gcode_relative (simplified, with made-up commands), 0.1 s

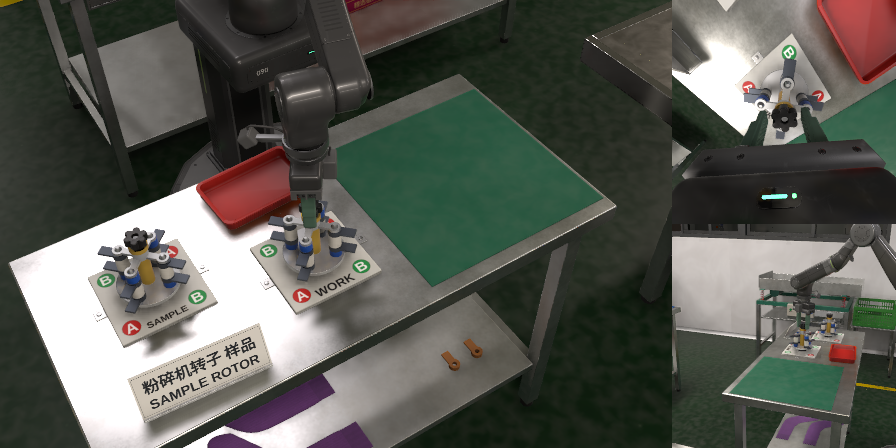R 628 -227 845, -1 0 -100, -83 56 1, 48. Base. Camera 1450 -664 1802, -59 35 -73, 54 84 -3

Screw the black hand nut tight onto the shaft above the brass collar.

G91 G1 X0.0 Y0.0 Z0.0 A0.2 B-0.1 C0.2 S7.5
